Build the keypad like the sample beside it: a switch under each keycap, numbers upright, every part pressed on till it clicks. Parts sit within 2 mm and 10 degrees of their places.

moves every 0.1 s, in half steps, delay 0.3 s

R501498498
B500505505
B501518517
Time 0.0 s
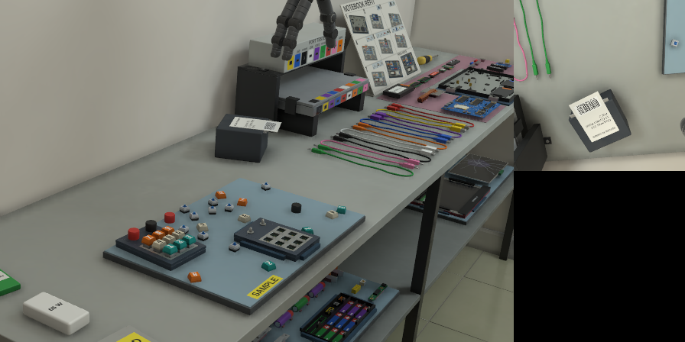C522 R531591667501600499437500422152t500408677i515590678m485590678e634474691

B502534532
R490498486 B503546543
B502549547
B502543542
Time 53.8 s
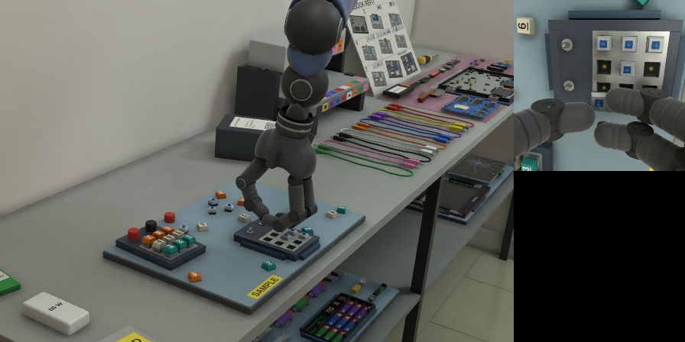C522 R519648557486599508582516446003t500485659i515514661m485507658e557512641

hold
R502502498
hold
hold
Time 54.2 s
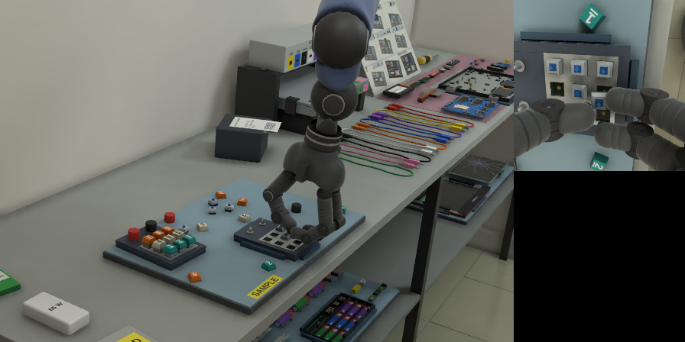C522 R526653557487599509583516447003t500485659i515514661m485507658e556515641

R502500498498502500500
R500504496498502498500
R500508498
R500508498500502498500
R502508498
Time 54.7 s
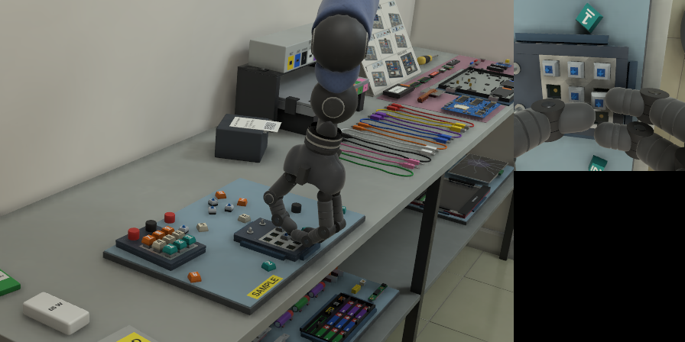C522 R527653556487599508583515446003t500485659i515514661m485507658e556516642

R502506496
R502504496
hold
hold
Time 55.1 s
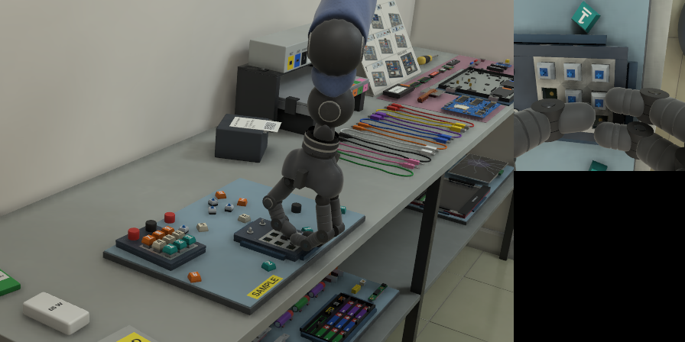C522 R526655556488599508582514445003t500485659i515514661m485507658e556518642

R500498498
hold
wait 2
Rt500504498i500493496
R502500498t500502499i500497498
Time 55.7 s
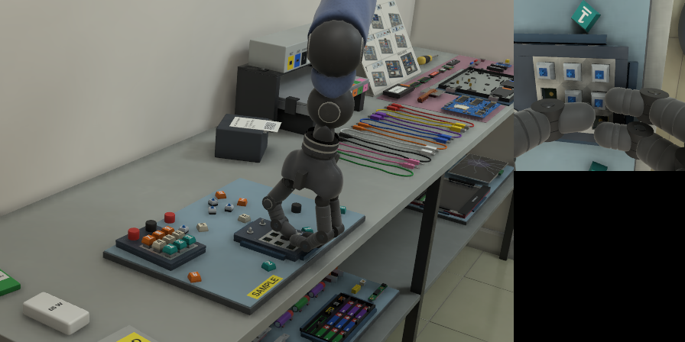C522 R526655556488599508582514445003t500485659i515514661m485507658e556518642

R502502498t500499500i500501500
Rt500498500i500502500m500502500
Rt500497500i500504500m500504500
Rt500496500m500504500
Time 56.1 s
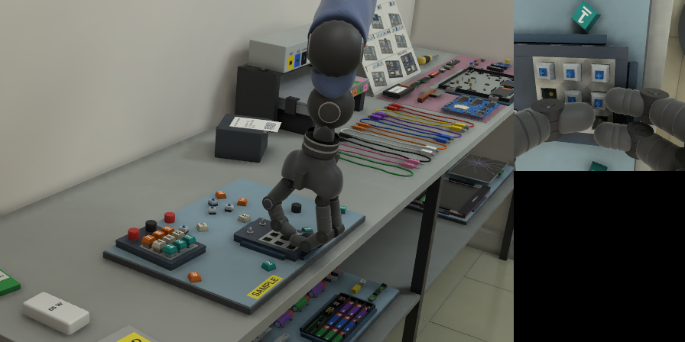C522 R526655556488599508582514445003t500485659i515514661m485507658e556518642

Rm500503500
Rt500497500i500502500
Rt500497501i500502501
hold
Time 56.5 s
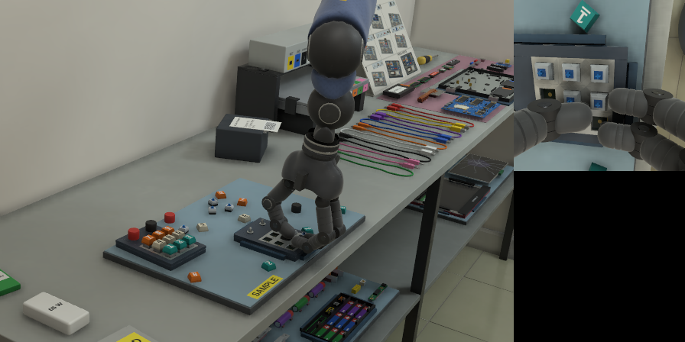C522 R527656556488599508582514445010t500481658i515517660m485511658e556518642

hold
Ri500502501
hold
R502490498
R504476496
R515476494493500491500t500502500i500499500m500503501
R530488495486500479500i500498499m500504501
R526506497486500479500t500503500m500504502
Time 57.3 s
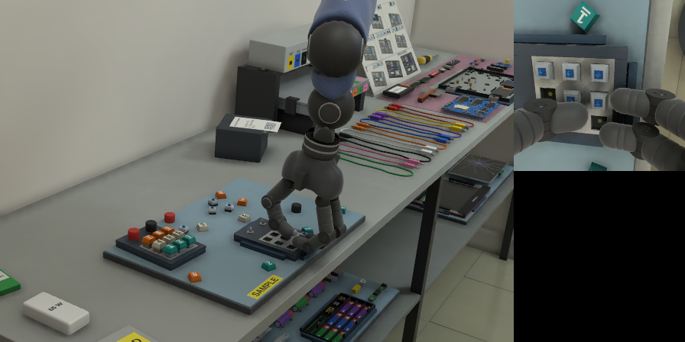C522 R527655556488599508582514445014t500479659i515519661m485511658e556517642

R510516499493500489500m500503501
R496524498t500501500m500502501
R492528501
R496530502
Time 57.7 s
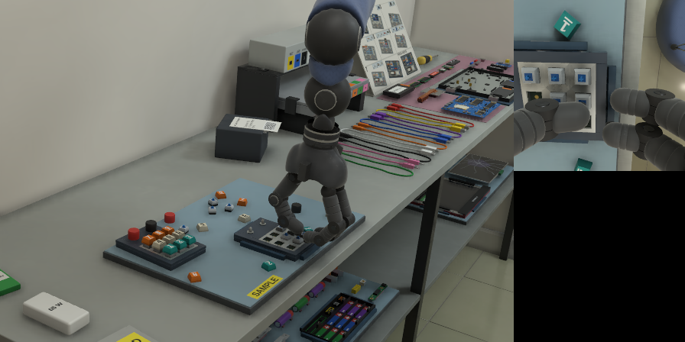C522 R531653556499600500583501445012t500481659i515517661m485515659e559520648

hold
R502520498t500494507
Rt500493509
R504516496t500490511i500501499m500502500
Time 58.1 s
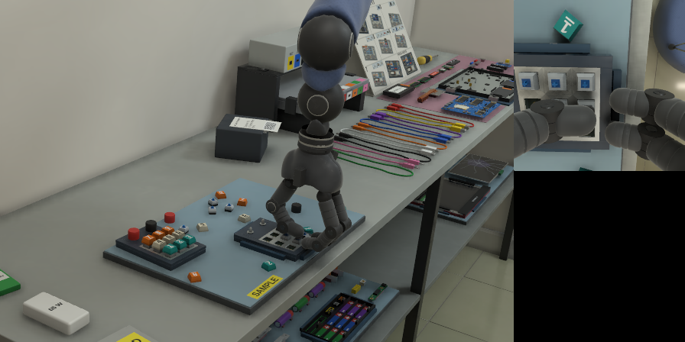C522 R530656557499600500583501445007t500487652i515517661m485516660e559522649

R502492496t500488512e502492502
R496460496t500486513i500501500e509468505
R472452503498496500500t500487511e513466509
R445464508498494500500t500498501
